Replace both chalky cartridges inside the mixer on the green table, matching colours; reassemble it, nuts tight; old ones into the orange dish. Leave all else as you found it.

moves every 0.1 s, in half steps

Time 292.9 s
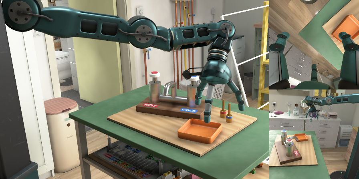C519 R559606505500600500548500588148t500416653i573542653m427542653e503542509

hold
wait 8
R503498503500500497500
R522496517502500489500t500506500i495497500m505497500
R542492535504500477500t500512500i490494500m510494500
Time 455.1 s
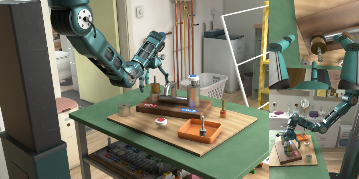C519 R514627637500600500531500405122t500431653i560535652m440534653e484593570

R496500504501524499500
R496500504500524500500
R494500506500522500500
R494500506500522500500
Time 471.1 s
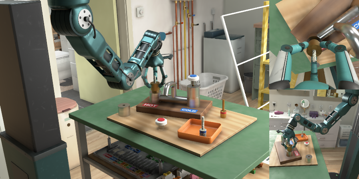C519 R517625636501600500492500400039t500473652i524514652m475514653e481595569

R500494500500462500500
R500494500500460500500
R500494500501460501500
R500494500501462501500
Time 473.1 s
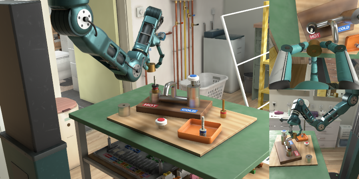C519 R512602625501600500527500404039t500473652i524514652m476514653e488588572

R467582434499506501500i482491492m519492492
R467584437500504500500i482491492m519492492
R467584437500504500500i482491492m519492492
R467582437499506501500i482491492m519492492
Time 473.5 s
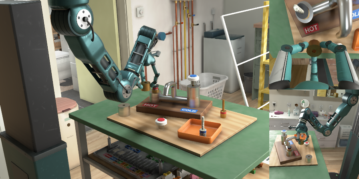C519 R505619612500600500524500403039t500473652i524514652m476514653e478603557

R470584440499506501500i482491492m519492492
R473586445500504500500i482491492m519492492
R477584455500504500500i482491492m519492492
R483576469i482491492m519492492
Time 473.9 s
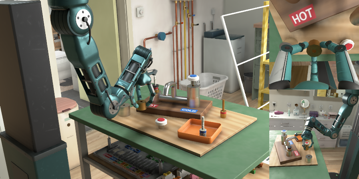C519 R499637601500600500520500402039t500473652i524514652m476514653e467612542

R490566482500504500500i482492492m519492492
R497552492i482492492m519492492
R500538497i481492492m519492492
R500522500i481492492m519492492
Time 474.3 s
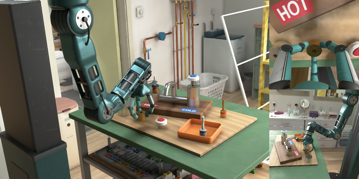C519 R498648599500600500519500402039t500473652i524514652m476514653e462614536

R500508500i481492492m519492492
Ri481492492m519492492
Ri481492492m519492492
Ri481492492m519492492
Ri481492492m519493492
Ri481492492m519493492
R500502500i481492492m519493492
Ri481492492m519493492
Ri481492492m520493492
Ri481492492m520493492
Ri481492493m520493492
Rt500510497i486494495m515495495
R500504500t500503499i495498499m505498499
Rt500499500i501500500m499500500
Rt500499500
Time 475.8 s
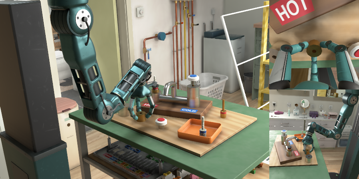C519 R498648599500600501519501402041t500472652i525514653m474515653e461614535

R500500500t500498500i501501500m499501500
R500484500t500498500i502501500m498501500
R500464500t500494500i505503500m495503500
R501444501t500493500i506504500m494503500
